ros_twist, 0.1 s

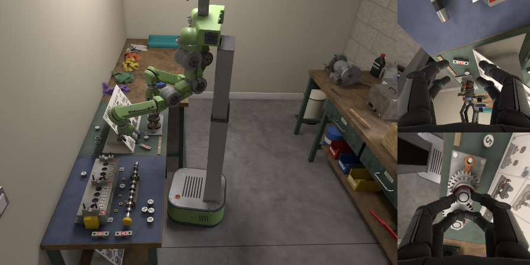R 338 4 960, 0 0 -100, 91 41 0, 23, tips 16 -19 146, 18 20 146, -18 5 141, -18 -4 141. L 373 373 972, -9 -41 -91, 98 -21 0, 55, tips 19 36 146, 18 -36 146, -18 -35 146, -18 35 147. Base. Camera -120 1704 2023, 7 -81 -58, -99 -11 5

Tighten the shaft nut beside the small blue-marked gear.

right_twist: {linear: {x: 0.000, y: 0.000, z: 0.000}, angular: {x: 0.00, y: 0.00, z: 0.00}}
right_gripper: {position: 0.008}
right_thumb: {thumb_x: -0.006, thumb_y: -0.156, thumb_z: 0.118}
right_index: {index_x: 0.000, index_y: 0.185, index_z: 0.176}
right_middle: {middle_x: 0.000, middle_y: 0.121, middle_z: 0.114}
right_ring: {ring_x: 0.000, ring_y: -0.128, ring_z: 0.107}
left_twist: {linear: {x: 0.000, y: 0.000, z: 0.000}, angular: {x: 0.00, y: 0.00, z: 0.00}}
left_gripper: {position: 0.055}
left_thumb: {thumb_x: 0.000, thumb_y: 0.000, thumb_z: 0.000}
left_index: {index_x: 0.000, index_y: 0.000, index_z: 0.000}
left_middle: {middle_x: 0.000, middle_y: 0.000, middle_z: 0.000}
left_ring: {ring_x: 0.000, ring_y: 0.000, ring_z: 0.000}
cmd_vel: {linear: {x: 0.000, y: 0.000}, angular: {z: 0.00}}
